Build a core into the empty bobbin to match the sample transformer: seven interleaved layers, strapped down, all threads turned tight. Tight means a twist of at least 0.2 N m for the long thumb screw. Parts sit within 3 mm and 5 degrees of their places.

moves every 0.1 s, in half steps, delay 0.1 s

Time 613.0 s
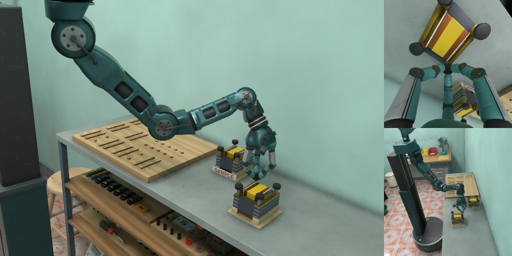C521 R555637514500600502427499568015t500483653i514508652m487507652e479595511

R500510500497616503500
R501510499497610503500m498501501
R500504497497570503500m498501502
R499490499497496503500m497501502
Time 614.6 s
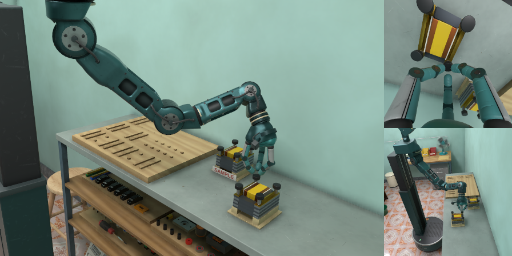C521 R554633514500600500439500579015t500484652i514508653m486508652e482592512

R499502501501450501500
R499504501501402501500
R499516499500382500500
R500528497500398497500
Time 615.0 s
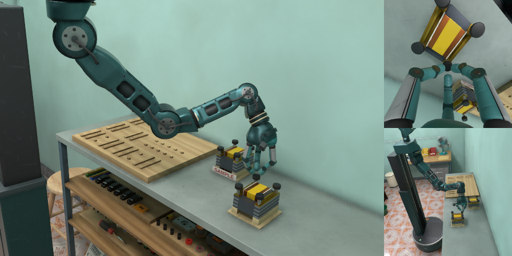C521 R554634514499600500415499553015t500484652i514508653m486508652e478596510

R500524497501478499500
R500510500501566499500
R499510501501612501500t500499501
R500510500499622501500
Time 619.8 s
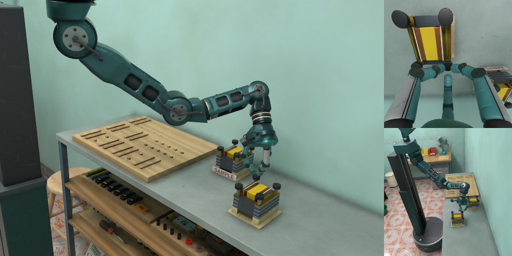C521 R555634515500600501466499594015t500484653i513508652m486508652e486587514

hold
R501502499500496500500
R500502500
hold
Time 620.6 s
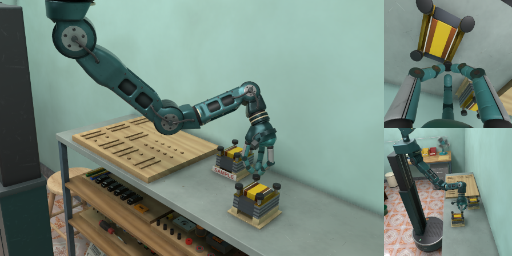C521 R554633514500600500438500579015t500484653i514508653m486508652e482592512

R499518499500382500500
R499530499500398497500
R500524500500478497500
R500512500501566499500
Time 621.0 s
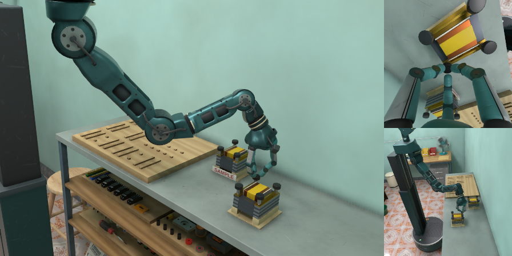C521 R554637514499600499401499517015t500484652i514508653m486508652e475599507

R499510501501610501500
R500510503500622503500
R500510500500624503500
R500510500499622501500t500498501i500500499m501499500
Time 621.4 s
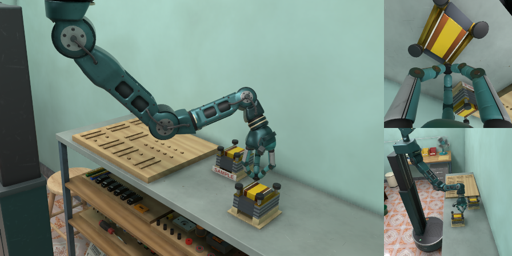C521 R554637514500600501430499572015t500485652i514508653m486508652e480594511

R500510500499616501500
R499508501499608501500
R499500499499552501500t500497502
R499486499499474501500
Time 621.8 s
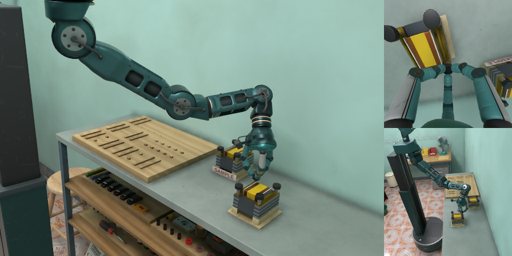C521 R555637514501600501506499600015t500485652i515508652m486508652e492579515

R499478499499424501500
R496482499499402501500t500500499
R496492499500388500500t500501499
R497498497500382500500
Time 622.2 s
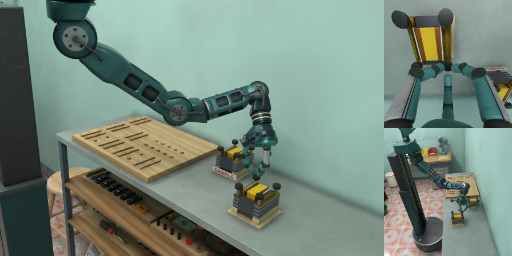C521 R555634514499600501466499594016t500483653i514508652m487508652e486587514

R500504497499380499500t500501500
R501518499499380499500
R500530497500398500500
R499524499501480499500
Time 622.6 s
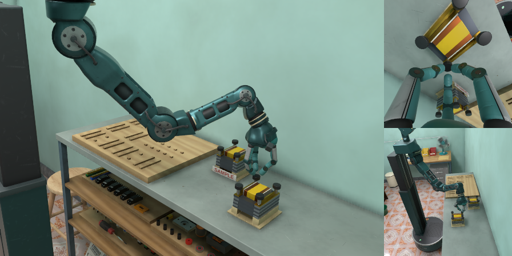C521 R554635514499600500406499533015t500484653i514508652m487508652e477598508

R497512500501566499500
R499510501501610501500m500500501
R500510500500622503500
R500510500499624504500m499501501
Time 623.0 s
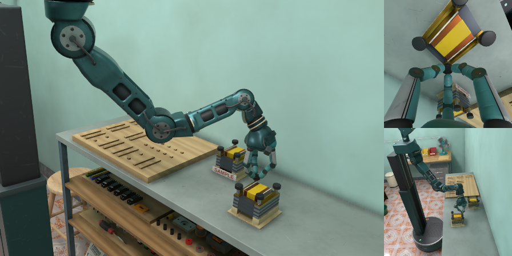C521 R554637514501600501416500554015t500483653i514508652m487507652e477597510

R499510499497622503500i499500501
R499510499497616503500t500501500
R499508499497608503500m498501501
R499500499497552503500
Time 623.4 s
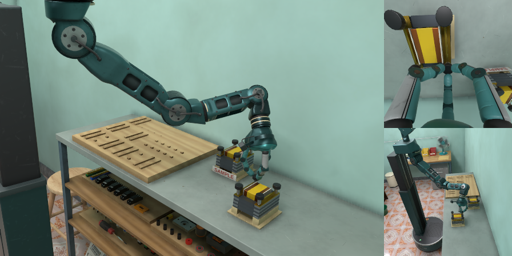C521 R555637514501600501487499599015t500484653i514508653m487508652e489583515

R497486500499476501500
R497478500499426501500i498499499
R496482499499402501500m501500500
R494492497499388499500i500500499
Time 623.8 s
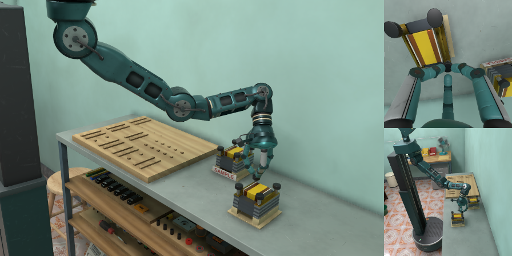C521 R555635515500600501484499599015t500484653i514508653m485508653e488584515

R496498496499382499500
R500502497500382500500
R501518499500382500500
R500532497499396499500
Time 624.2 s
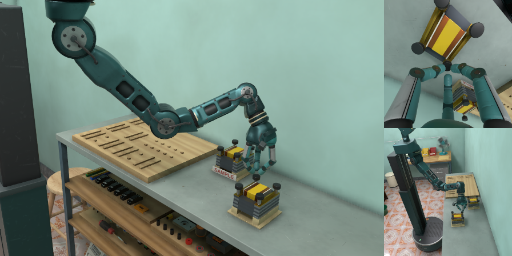C521 R554634514499600501416499554015t500484653i514508652m486508653e478596510

R499524499500478500500
R497510500501566501500
R497510500501612501500t500499500
R500510500499622501500i500500501
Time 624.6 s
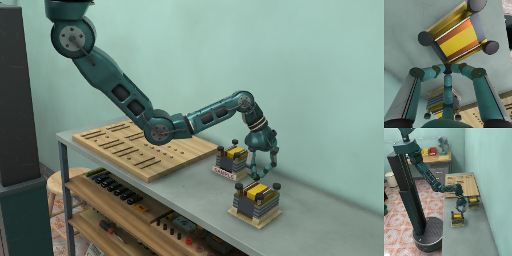C521 R554637514500600501406500535015t500484653i514508652m486508653e476598508

R499510501499624501500
R497508500499622501500m501500499
R499508499499616504500
R499508499499608504500
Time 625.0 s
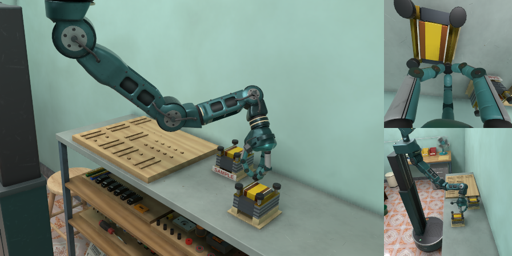C521 R555637514501600502467499594017t500484652i515509653m486508653e485588514

R497498500497552503500t500501500i498499499
R497484500497476503500i497498499
R497476500499426501500
R496480499500402500500
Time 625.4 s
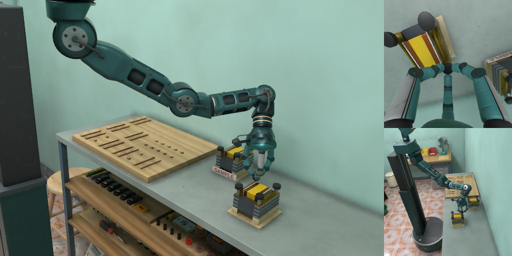C521 R555636514500600501500499600016t500483653i515508653m486508652e491580515

R496492496499396499500i500500499
R498498496499432499500i501500500
R500500497499474499500
hold
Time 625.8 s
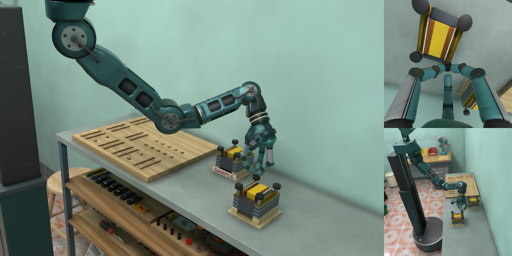C521 R554634514500600500440500580014t500484652i513508652m486508652e482592512

hold
hold
hold
R499500501501452501500
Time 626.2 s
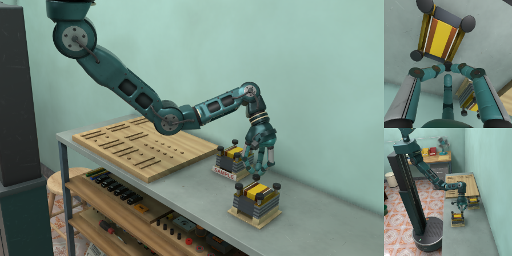C521 R554634514500600500438500579015t500484652i514508652m486508652e481593512

R499504501500402503500
R499518499500382500500
R500530497500398497500
R501524499500478497500
